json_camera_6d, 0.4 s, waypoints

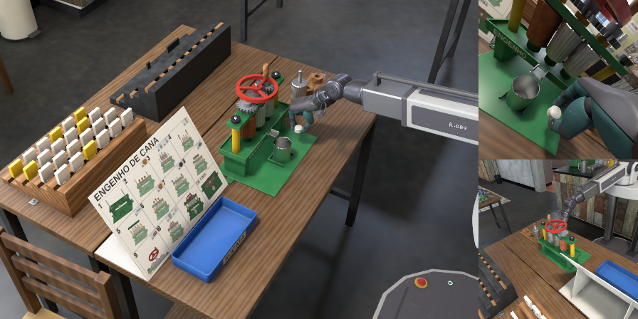R 197 -107 1852, 0 71 70, -86 -36 37, 18, tips 15 30 122, 24 64 123, 6 62 122, -8 28 65, -17 31 56. Base. Camera 1324, 0 -71 -70
{"arm": {"position": [0.197, -0.107, 1.852], "rotation": [-0.514, 0.605, -0.608, -0.858, -0.360, 0.367], "gripper": 0.018, "thumb": [0.015, 0.030, 0.122], "index": [0.024, 0.064, 0.123], "middle": [0.006, 0.062, 0.122], "ring": [-0.008, 0.028, 0.065], "little": [-0.017, 0.031, 0.056]}, "base": [0.000, 0.000, 0.000]}

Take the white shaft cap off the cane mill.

{"arm": {"position": [0.205, -0.067, 1.892], "rotation": [-0.516, 0.606, -0.606, -0.857, -0.360, 0.369], "gripper": 0.002, "thumb": [0.017, 0.047, 0.116], "index": [0.022, 0.055, 0.121], "middle": [0.006, 0.057, 0.120], "ring": [-0.008, 0.029, 0.064], "little": [-0.017, 0.031, 0.057]}, "base": [0.000, 0.000, 0.000]}
